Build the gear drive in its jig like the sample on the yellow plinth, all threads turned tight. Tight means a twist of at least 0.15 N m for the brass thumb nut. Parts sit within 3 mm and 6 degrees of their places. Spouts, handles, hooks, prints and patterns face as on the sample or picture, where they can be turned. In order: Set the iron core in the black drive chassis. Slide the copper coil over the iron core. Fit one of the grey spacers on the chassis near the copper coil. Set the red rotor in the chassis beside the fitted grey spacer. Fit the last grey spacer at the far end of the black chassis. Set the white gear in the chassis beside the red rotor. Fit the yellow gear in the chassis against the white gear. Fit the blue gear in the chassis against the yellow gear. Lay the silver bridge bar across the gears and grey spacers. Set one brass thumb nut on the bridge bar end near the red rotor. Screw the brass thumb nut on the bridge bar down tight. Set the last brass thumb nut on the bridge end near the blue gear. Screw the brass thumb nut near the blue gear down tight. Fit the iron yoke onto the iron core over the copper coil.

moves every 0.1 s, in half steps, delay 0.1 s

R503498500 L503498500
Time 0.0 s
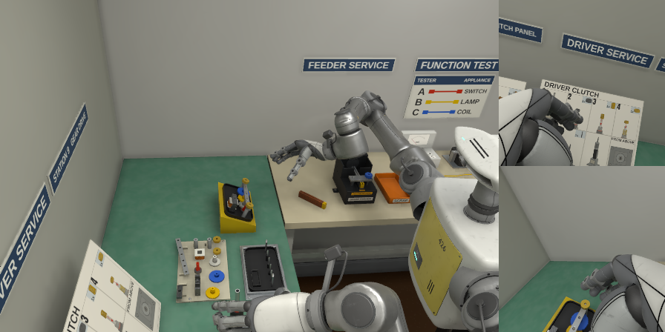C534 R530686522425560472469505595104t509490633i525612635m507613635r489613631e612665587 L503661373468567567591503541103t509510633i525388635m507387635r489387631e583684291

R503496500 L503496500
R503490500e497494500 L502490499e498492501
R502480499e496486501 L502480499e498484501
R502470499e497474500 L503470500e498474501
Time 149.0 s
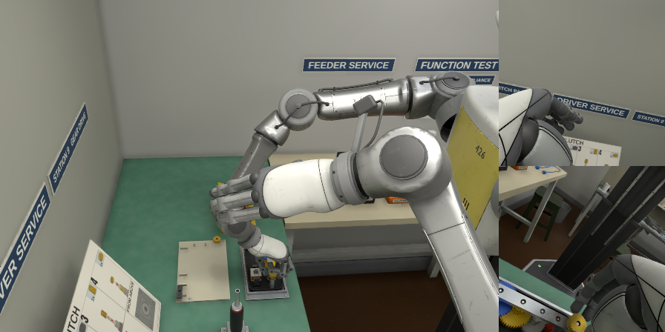C534 R522726448504600500600496495019t516533634i526567636m507568636r489544571e535623497 L503596372468567567591503541103t509510633i525388635m507387635r489387631e583618291

Rt500504499i499498499m500498499r500500499
Rt501509498i499497499m500497498r500500497
Rt501510497i499495498m500496498
Rt501510497i499494498m500495498r500500497
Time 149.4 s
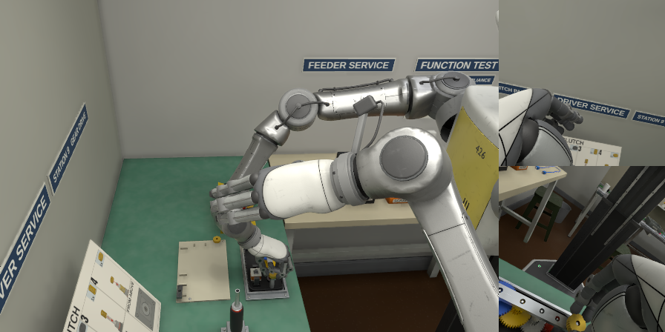C534 R522726448504600500600496495017t516534634i526567635m507568635r489544568e535624497 L503596372468567567591503541103t509510633i525388635m507387635r489387631e583618291

R503498503500506500500t501509497r500500497
R503498503500526500500t500509498r500500497
R503500503500550500500t500509498r500500497
R503500503498578501500t500510498m499495498r500501497
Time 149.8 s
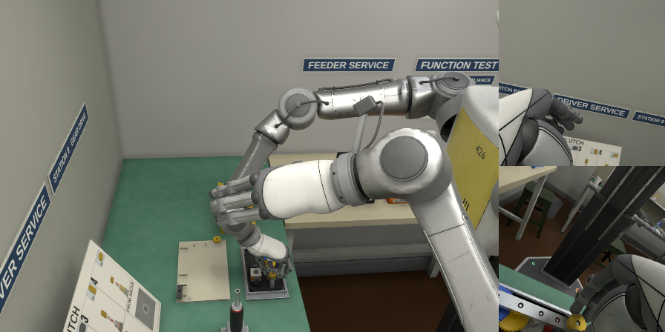C534 R522726448504600500596497471016t516534634i526567635m507567635r489544564e536624502 L503596372468567567591503541103t509510633i525388635m507387635r489387631e583618291

R503500503498598501500t500510497r500501497
R502500506498608501500t501511497i499494499m500494498r500501497
R503500503498608501500t501513496i499493498
R504498502498608501500t501513496i499492498m500493498r500501498
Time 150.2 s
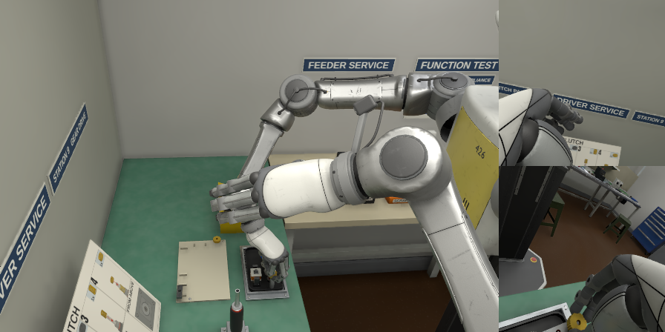C534 R522726448502600498549498413015t516535634i526567635m507567635r489545561e540623524 L503596372468567567591503541103t509510633i525388635m507387635r489387631e584618291

R504500502497608500500t501513496
R504500502497610500500t501514496m499493497r499501499
R504500502498608501500t501514496i498493498
R503498500500608503500t501514496
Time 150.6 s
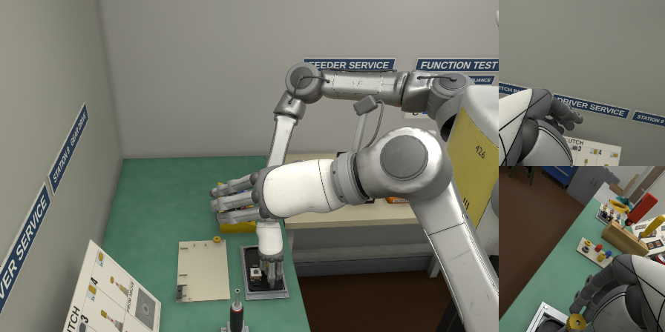C534 R522726448500600497483497402015t516535634i526566635m506566635r489546560e545620537 L503596372468567567591503541103t509510633i525388635m507387635r489387631e584618291

R503498500500608503500t501514496e503508503
R503500500500608503500t501514496m500494498
R503502500500608503500t501515495m500495498e492542472
R502500499501608502500t501515495
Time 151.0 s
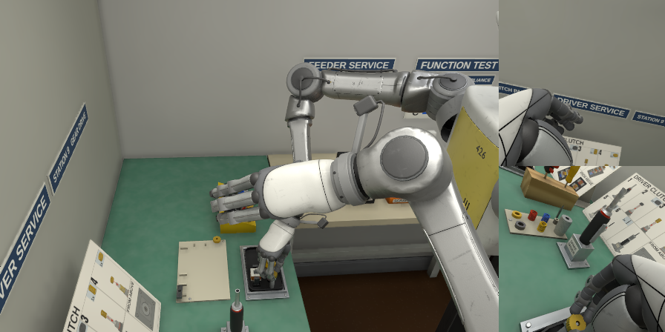C534 R522726448498600498413497450015t516534634i526566635m506566635r488546560e545624535 L503595372468567567591503541103t509510633i525388635m507387635r489387631e583618291

R502500499501608502500t500515495e487560441
R502500499501608502500t500515495
R502500499503608503500t500515496e492570426
R502500499504608502500t500515495i499494498
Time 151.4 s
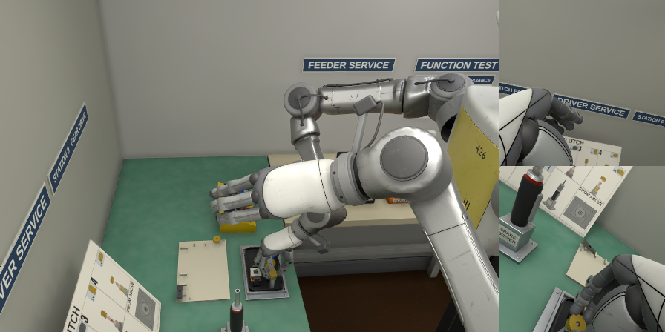C534 R522726448497600499401498516015t516534634i526566635m506566635r488546560e543637524 L503596372468567567591503541103t509510633i525388635m507387635r489387631e583618291

R502500499504598502500t500510497i499496499m500497499e502566428
R502500499503570500500t500503500i500499500m500499500
R500498500503540500500t500499500i500501500m500501500
hold
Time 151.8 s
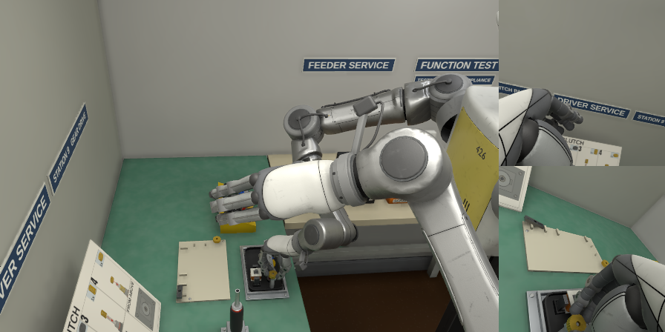C534 R522726448498600502422497563018t516532634i526566635m506567635r488546560e544647514 L503596372468567567591503541103t509510633i525388635m507387635r489387631e583618291

R501500502501504502500i500502500m500501500
Rt500500499m500501500
Rt500497500i500504500m500504500
Rt499495500i500506500m500506500r500498504
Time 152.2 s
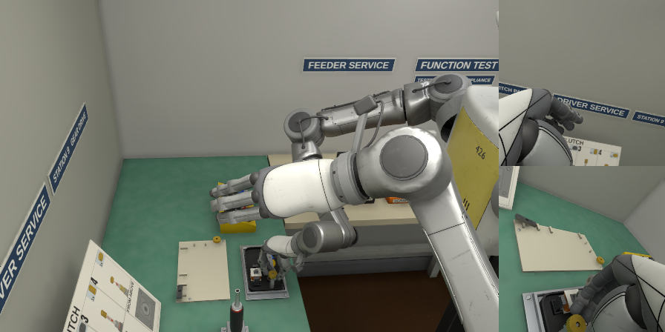C534 R522726448497600503424496564022t515531634i526568635m506569635r488546560e544647513 L503596372468567567591503541103t509510633i525388635m507387635r489387631e583618291

Rt499495500i500506500r500499506
Rt500498500r500500507
R504492502500484500500m500501500r501499506
R503484500499460498500r501499505e491462523
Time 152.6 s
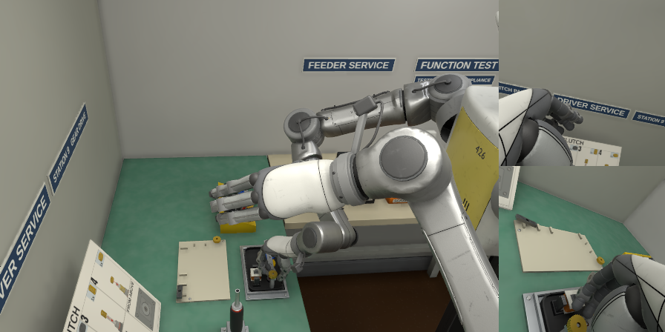C534 R522726448497600503421496561031t515527634i526574635m506574635r489545567e544647514 L503596372468567567591503541103t509510633i525388635m507387635r489387631e583618291

R503482500499428498500r501498504e489438546
R503486503498400501500r500499502e493422566
R504494505498384501500e503422581
R504496505499378498500e512424582
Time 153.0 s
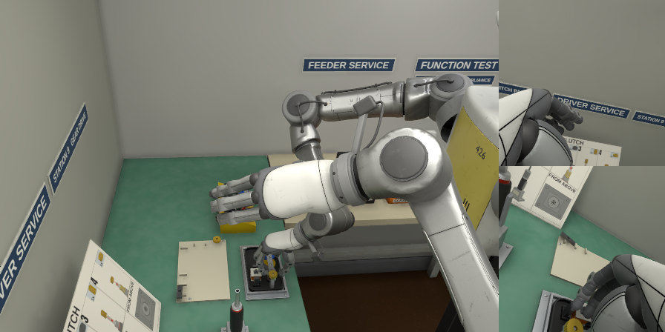C534 R522723447496600501400496501031t515527634i526574635m506574635r489543571e542633525 L503596372468567567591503541103t509510633i525388635m507387635r489387631e583618291

R502498506499378498500e516430575
R502500506499378498500
R504508507499404498500e514464541
R502516506496438498500i500499500e508492519
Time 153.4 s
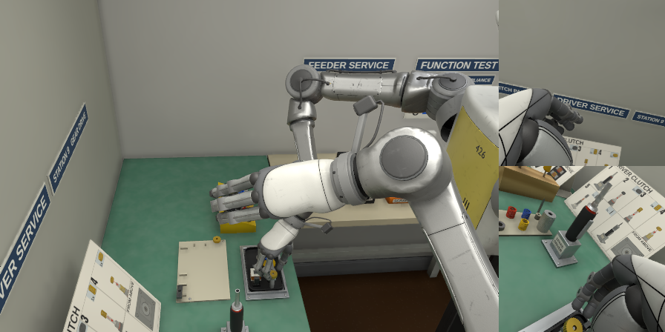C534 R522724448497600499430497429031t515527634i526574635m506574635r489543571e545621537 L503596372468567567591503541103t509510633i525388635m507387635r489387631e584618291

R503516503496470498500t501503500i500496500m500496500e505506509
Rt501507500i500493500m500493500e503508503
Rt502510500i500490500m500490500
R500498500t502510500i500495500m500495500
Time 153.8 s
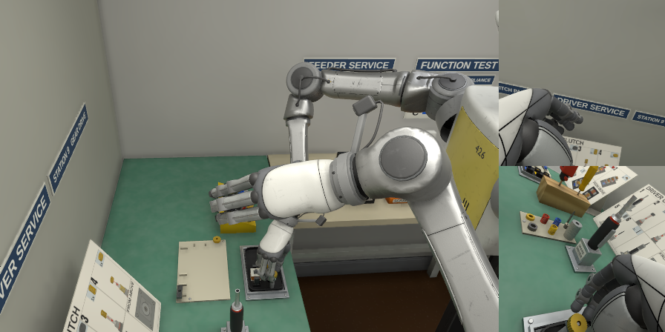C534 R523726448498600497440496420019t516532634i526567636m506568635r489543571e546621538 L503596372468567567591503541103t509510633i525388635m507387635r489387631e584618291

R500498500500500500500t500498500i500495500m501500500
Rt501510496i499494498m500494497
R501500502t503527489i497487495m499486494r500500497
Rt505537484i496483493m499482492
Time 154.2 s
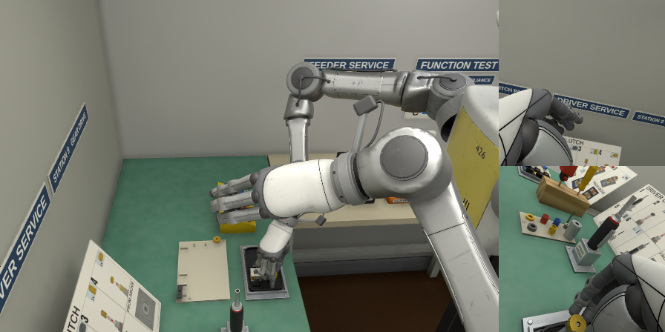C534 R522726448498600497440497420014t516534634i526564635m506565635r489543569e546621537 L503596372468567567591503541103t509510633i525388635m507387635r489387631e583618291

Rt503531488i497486495m499486494r500500497
Rt504533486i497484494m499485493r500500497
Rt504537482i497482492m499483491r500500497
Rt505541480i497480491m499481490r500500497
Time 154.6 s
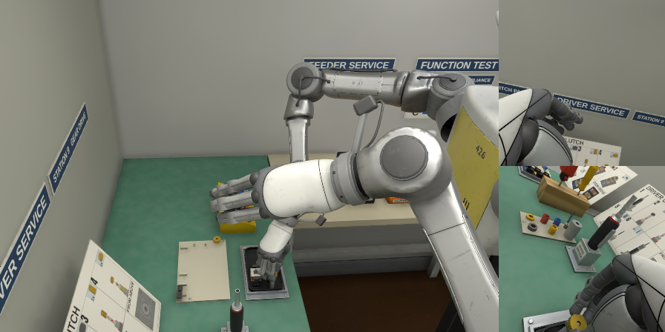C534 R522726448498600497440496420014t516535633i526564635m506565635r489543566e546621538 L503596372468567567591503541103t509510633i525388635m507387635r489387631e584618291

R501498502500510500500t505541480i497479491m499480490r500501497
R501498502500524500500t505541479r500501497
R502500499500542500500t505540480m503486493r500501497
R503500497500558500500t504539480i492478490m504491495r500501498
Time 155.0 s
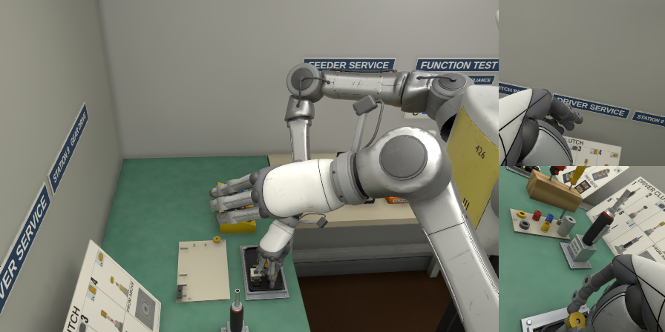C534 R522726449498600498425497434008t516537633i530565636m504557632r489544562e546623537 L503595373468567567591503541103t509510633i525388635m507387635r489387631e583618291

R503500495500568500500t504538480i491476489m503493496r500501498
R503502495500570500500t504536481r500501499e492540465
R503502495500570500500t504537481i498470487m500493497r500502499
R502502496501570502500t503536481i503470487m500496499e491546452
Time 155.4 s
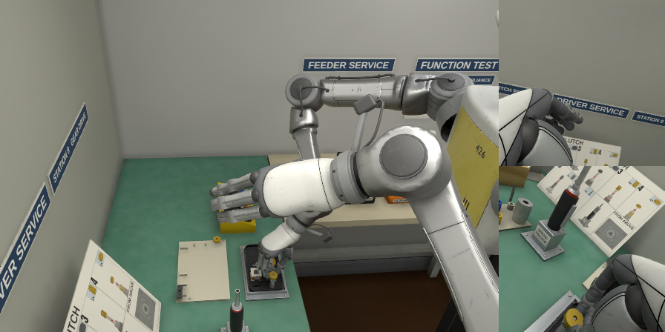C534 R522726449497600499404497472005t517539633i520569636m506552629r489546560e545630532 L503595373468567567591503541103t509510633i525388635m507387635r489387631e583618291

R502502493501570502500t502534483i501472488m500495497
R501502492501570502500t502533483i496473488e493548445
R499502493500556500500t501531485i492475489m500498498
R499502496501534502500t501525489i488480491m500502501r500500499
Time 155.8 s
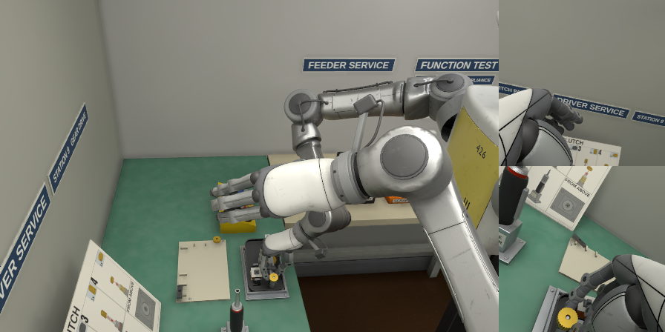C534 R523726448497600500402497518000t517541632i528564635m506549627r489547560e544639524 L503595372468567567591503541103t509510633i525388635m507387635r489387631e583618291

R500504497501516502500t502524490i495487495m500503502
Rt502526488i494485494m500502502
R499504496500502500500t501520491i498490496m500505503r500499502
Rt499504498i499500499m501514506r500498505
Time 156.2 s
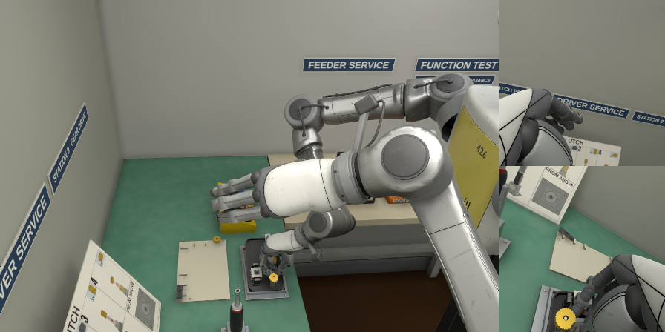C534 R523726449497600501403496525000t517542632i526562634m506550627r489546560e544641522 L503595373468567567591503541103t509510633i525388635m507387635r489387631e583618291

Rt498489502i500510501m501520507r500497510
Rt497486503i501511502m501521508r500499508
Rt497486502i500511501m501524508r500499506
Rt498491501i500505501r500499503
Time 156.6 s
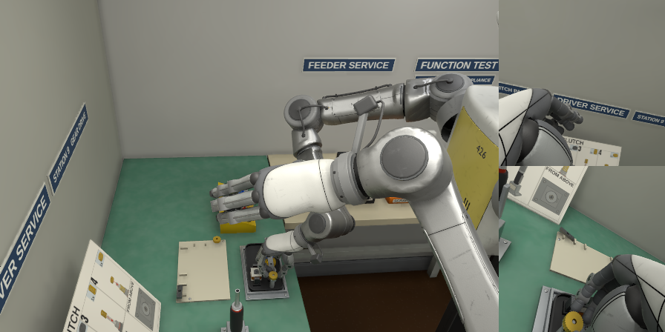C534 R522727448497600501403497525028t515528634i526573636m507572635r489544569e544641521 L503596372468567567591503541103t509510633i525388635m507387635r489387631e583618291

Rt500498500i499501500m500504501r500499502
Rt500501500m500498499
Rt500503500
hold
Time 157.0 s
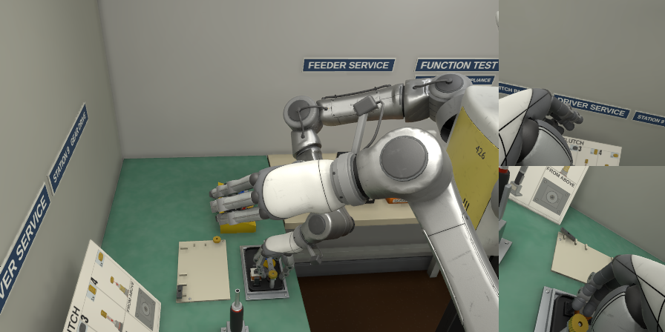C534 R522727448497600501403496525032t515526634i525574636m507575635r489543571e544641522 L503595372468567567591503541103t509510633i525388635m507387635r489387631e583618291

Rm500499500
hold
R501498502
R503496503500484500500
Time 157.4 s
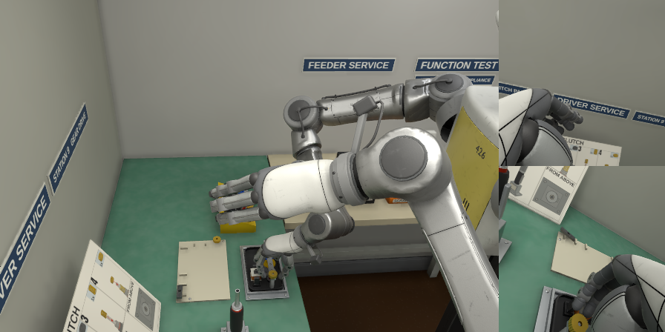C534 R522727448497600501403497524031t515527634i525574636m507574635r489543571e544641522 L503596372468567567591503541103t509510633i525388635m507387635r489387631e583618291

R503494503500458500500e498466525
R503494503500428500500
R501498504499404498500e505436559
R502500506497414500500
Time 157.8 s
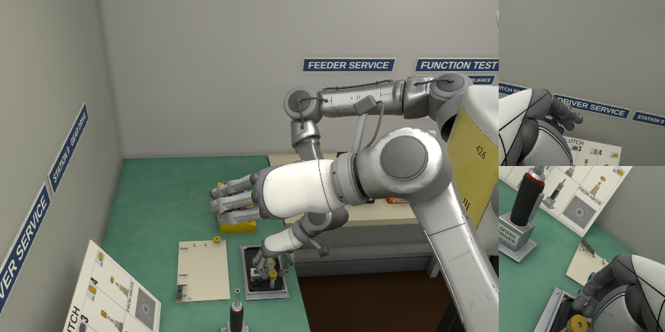C534 R522726448497600500404497471031t515527634i525574636m507574635r489543571e544632530 L503596372468567567591503541103t509510633i525388635m507387635r489387631e583618291

R502498506497442500500t500501500i500499500
R503498503499470498500t501505500i500495500m500496500e503480516
Rt501508500i500492500m500492500
Rt502510500i500490500m500490500
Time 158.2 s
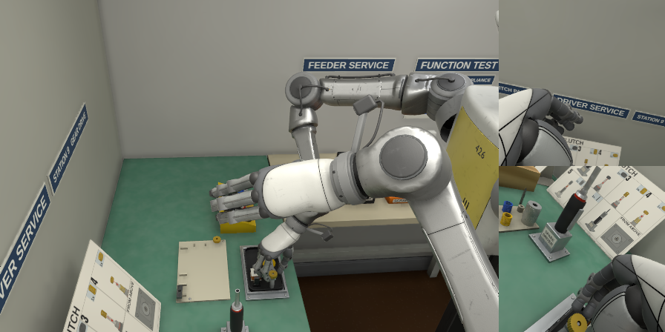C534 R523726448497600499412497453023t515531635i525570636m507571635r489543571e545627534 L503596372468567567591503541103t509510633i525388635m507387635r489387631e584618291

Rt501505500i500494500m500495500
Ri500498499m500498499
Rt502521493i499491497m499491496r500500498
R501500502t504536484i497483493m499483492r500500497
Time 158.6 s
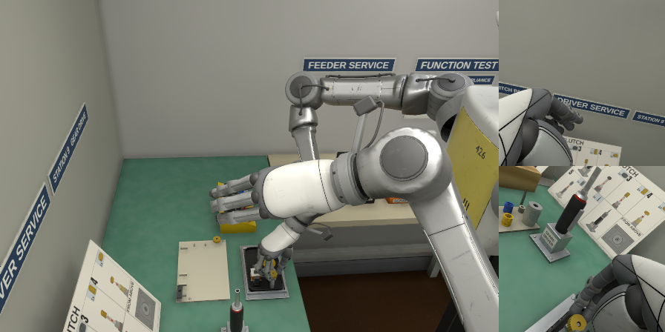C534 R523726448498600499412497453017t516534635i526566636m507567635r489543571e545627534 L503596372468567567591503541103t509510633i525388635m507387635r489387631e583618291

Rt506543477i496478490m499479489r500500497
Rt505540480i496480492m499480490r500500497
Rt505541478i496479491m499479489r500500497
Rt505541478r500500497
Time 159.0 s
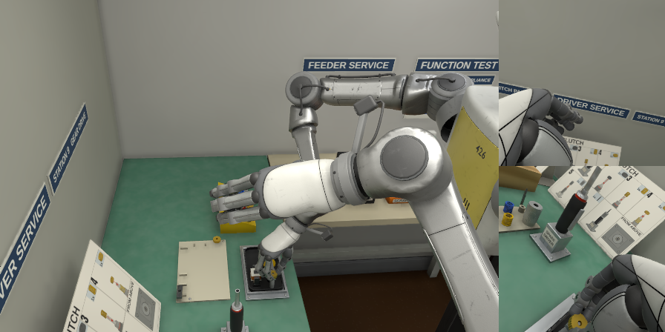C534 R523726448498600499411497454013t516536634i525564635m507567635r489543567e545627534 L503596372468567567591503541103t509510633i525388635m507387635r489387631e583618291

Rt505541478r500500497
R500498503498510501500t505542478i497480491r500501497
R501498502500526503500t506543478i497481492r500501497
R501500502501546502500t506543478e494526474
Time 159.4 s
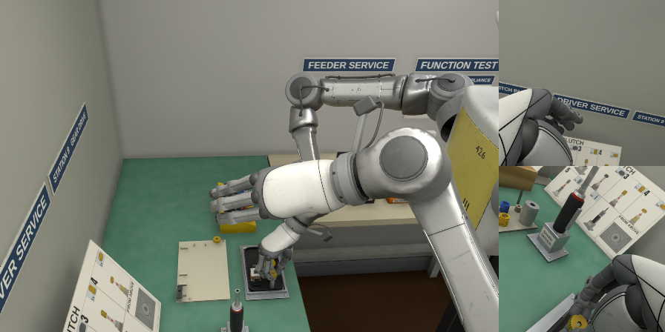C534 R522726448497600498408496461014t516535634i527562635m512567635r489544563e545629534 L503596372468567567591503541103t509510633i525388635m507387635r489387631e583618291

R503500500500562500500t505539481i495485494m494480490r500501498
R501500502500570500500t506542479i495483493m494478489e493542454
R501500502500572500500t506543478r500501499
R501500502501558502500t506542478i496482492r500502499
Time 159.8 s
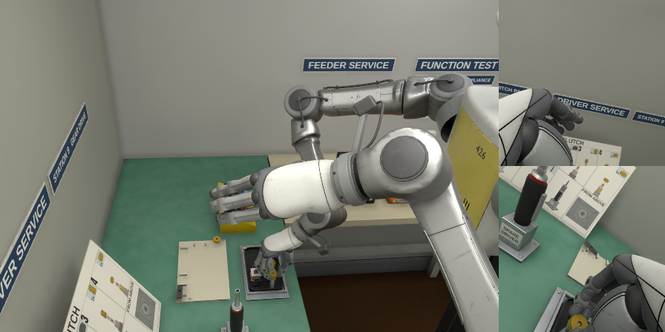C534 R522726448497600499400497507014t516534634i526563635m512567635r489545561e544637526 L503596372468567567591503541103t509510633i525388635m507387635r489387631e583618291

R503500500501538502500t507543478m493478488e499526467
R501500502501518502500t507542478m493477488
Rt506538483i497483493m495478489
R501500502500502500500t502518494i499492497m501491497
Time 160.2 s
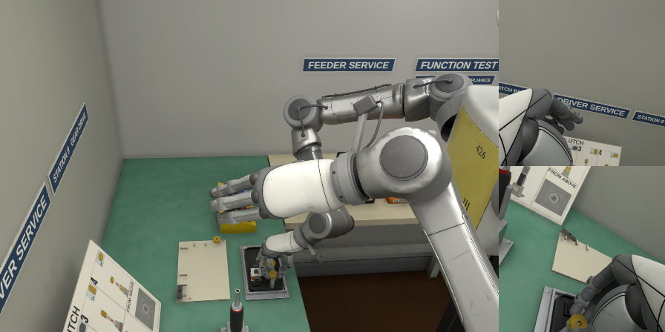C534 R522726448496600501403496524014t516535634i525564635m508566634r489547560e544640522 L503596372468567567591503541103t509510633i525388635m507387635r489387631e583618291

R501500502t500499500i500499500m502502501
Ri499500500m501502501
Ri499501500m502502500
Rt500501500m502502500
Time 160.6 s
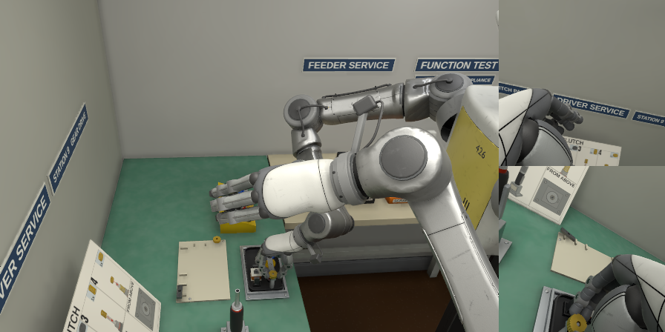C534 R522727448497600501403497525019t515532634i526566636m511568636r489547560e544641522 L503596372468567567591503541103t509510633i525388635m507387635r489387631e583618291

Rt500500499i500502499m501502499
Rt499496499i500506499m500506499r500499502
Rt499493500i500510500m499506500r500498505
Rt499495500i500507500m497504500r500499506
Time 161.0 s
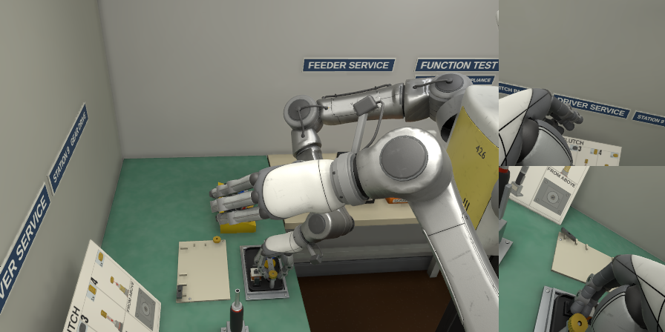C534 R522727448497600501403497524028t515528634i526571635m511574635r489546562e544641522 L503596372468567567591503541103t509510633i525388635m507387635r489387631e583618291

Rt500498500m497500500r500499506
Rt500501500m497499500r500499505
Ri500500501r500498504
Rr500499503
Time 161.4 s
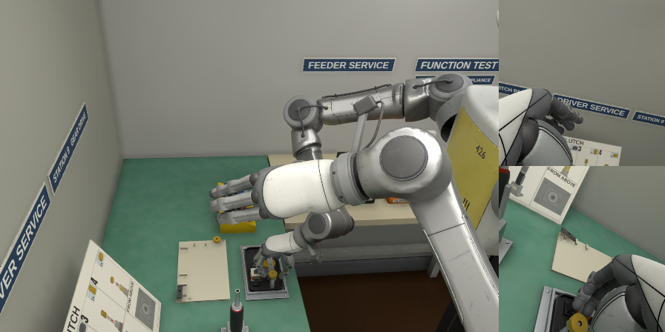C534 R522727448497600501403497524031t515527634i526575635m507574635r489544570e544641522 L503596372468567567591503541103t509510633i525388635m507387635r489387631e583618291

Rm499500500
Ri500499500
R501496502500490500500
R501492502500474500500
R503494503500450500500e499464530
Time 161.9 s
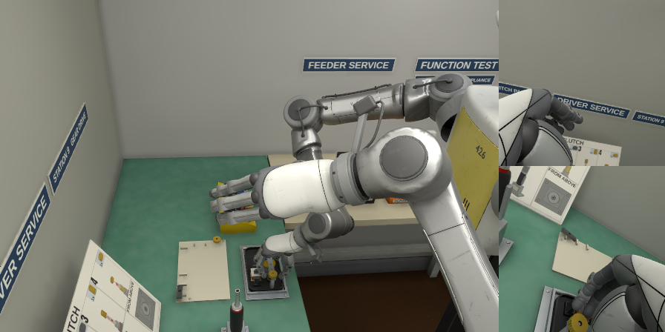C534 R522726448497600501402497520031t515527634i526574636m507574635r489544571e544639524 L503596372468567567591503541103t509510633i525388635m507387635r489387631e583618291

R504498505500432500500
R504500505500438500500
R503500503500458500500i500499500e503474526
R501500502497480500500t501504500i500495500m500496500
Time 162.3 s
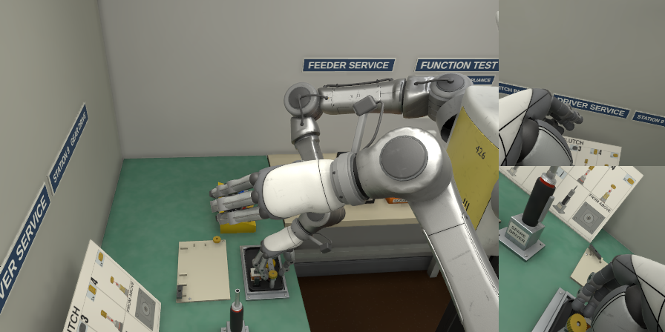C534 R523726448496600500402497479031t515527634i526574636m507574635r489544571e544632530 L503596372468567567591503541103t509510633i525388635m507387635r489387631e583618291

Rt501507500i500492500m500493500
Rt502510500i500490500m500490500
R501498502500500500500t501509500i500494499
Rt500498500i500495500m500498500
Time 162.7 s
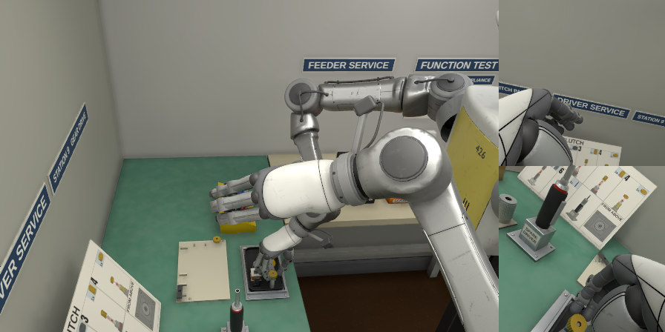C534 R522726448497600499404497474017t516533635i526566636m507567636r489544571e545631531 L503596372468567567591503541103t509510633i525388635m507387635r489387631e584618291

Rt501512496i499494498m500495497r500500499
Rt503528489i497486495m499488494r500500497
Rt506542479i496480490m499481490
Rt505542478i496479490r500500497
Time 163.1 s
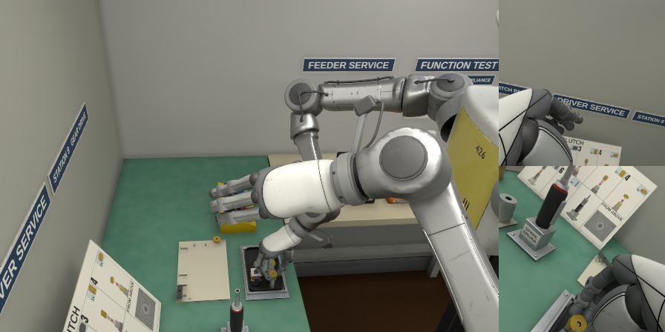C534 R522726448497600499404497474014t516534634i526564635m506565635r489544569e545631531 L503596372468567567591503541103t509510633i525388635m507387635r489387631e583618291

Rt505542479i496478490m499481490r500500497
Rt505541479m499480490r500500497
Rt505541479r500500497
R501498502500508500500t505541479r500501497
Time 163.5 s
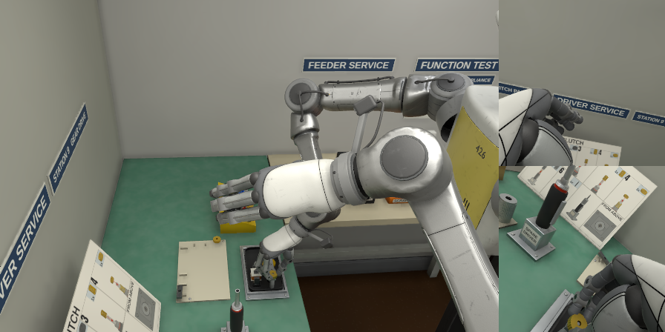C534 R522726448497600499404497474013t516535634i528563635m510566635r489544565e545631531 L503596372468567567591503541103t509510633i525388635m507387635r489387631e583618291

R503498500500518500500t505542479i494479491r500501497
R502500499500532500500t506542479r500501497e495518478
R503500500500544500500t506541479i494480491r500501498
R503500500500550500500t506541480e496532464
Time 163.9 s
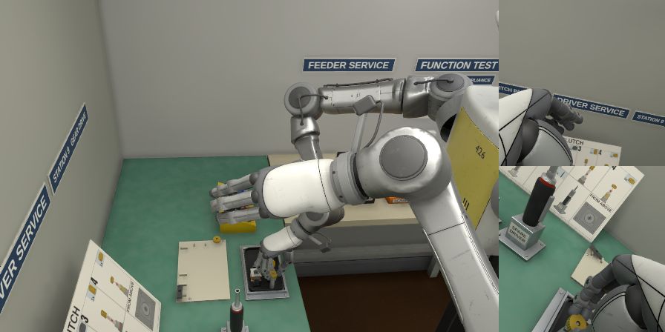C534 R522726448497600500400497495014t516534634i526564635m511566635r489545561e544635528 L503596372468567567591503541103t509510633i525388635m507387635r489387631e583618291

R503502500500552500500t506541480r500501499
R503500500501542502500t506542479i497479491
R503500503501528502500t507542479m494478489
R501500504501514502500t507543478i498482492m494478488
